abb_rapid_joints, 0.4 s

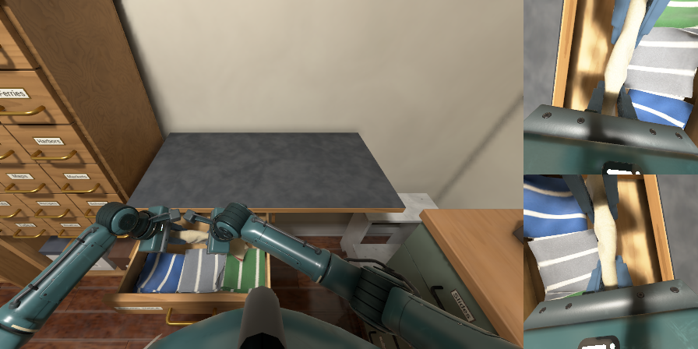R joints 37 -2 -64 79 27 -65 -31, 452 151 822, 31 44 -84, 94 1 35, 19. L joints 9 39 -19 104 50 -71 -71, 457 237 822, 33 -34 -88, -93 1 -36, 22. Torso joints 445. Base. Head 0 42. Camera 113 0 1379, 74 0 -67, 0 -100 0
T_ROB_R: MoveAbsJ [36.8,-1.5,-63.8,78.8,27.3,-64.8,-31.2], vmax, fine, tool0;
T_ROB_R: g_MoveTo 18.7;
T_ROB_L: MoveAbsJ [9.4,38.7,-19.5,103.9,50.5,-71.4,-71.1], vmax, fine, tool0;
T_ROB_L: g_MoveTo 22.4;
Set_torso [444.8];
Set_base [0.0,0.0,0.0];
Set_head [0.1,42.1];

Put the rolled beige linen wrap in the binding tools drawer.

T_ROB_R: MoveAbsJ [37.0,-2.7,-64.1,75.4,27.0,-62.4,-32.1], vmax, fine, tool0;
T_ROB_R: g_MoveTo 15.1;
T_ROB_L: MoveAbsJ [9.8,38.2,-19.8,101.2,50.6,-69.5,-73.0], vmax, fine, tool0;
T_ROB_L: g_MoveTo 18.7;
Set_base [0.1,0.0,0.0];
